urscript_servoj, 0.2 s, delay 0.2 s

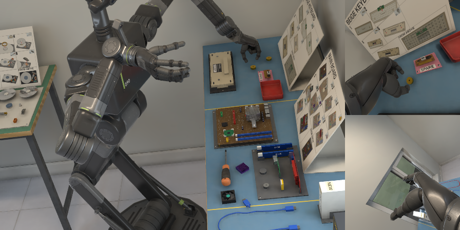R joints 94 62 -43 129 -140 90 -33, 455 -266 652, 87 49 1, 49 -87 -5, 96, tips 15 -12 123, 21 106 124, 4 106 125, -13 107 122, -28 104 102. L joints -6 105 -49 95 23 -16 109, 296 650 61, 0 0 -100, -78 -63 0, 23, tips 15 -20 124, 15 -73 125, 6 -43 74, -10 -40 66, -21 -39 59. Torso joints 353. Base. Camera 1125 -1438 1435, -43 68 -59, 89 43 -16
servoj([1.6319, 1.0740, -0.7507, 2.2550, -2.4466, 1.5636, -0.5690]) # right
rq_move(0) # right
set_thumb([0.015, -0.012, 0.123]) # right
set_index([0.021, 0.106, 0.124]) # right
set_middle([0.004, 0.106, 0.125]) # right
set_ring([-0.013, 0.107, 0.122]) # right
set_little([-0.028, 0.104, 0.102]) # right
servoj([-0.0993, 1.8274, -0.8620, 1.6592, 0.3981, -0.2865, 1.8938]) # left
rq_move(195) # left
set_thumb([0.015, -0.020, 0.124]) # left
set_index([0.015, -0.073, 0.125]) # left
set_middle([0.006, -0.043, 0.074]) # left
set_ring([-0.010, -0.040, 0.066]) # left
set_little([-0.021, -0.039, 0.059]) # left
set_torso([0.353])
set_base([0.000, 0.000, 0.0000])

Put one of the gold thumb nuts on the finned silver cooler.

servoj([-0.1266, 1.7386, -0.8205, 1.5925, 0.3969, -0.3011, 1.8459]) # left
set_index([0.015, -0.072, 0.125]) # left
set_base([0.000, 0.000, -0.0002])
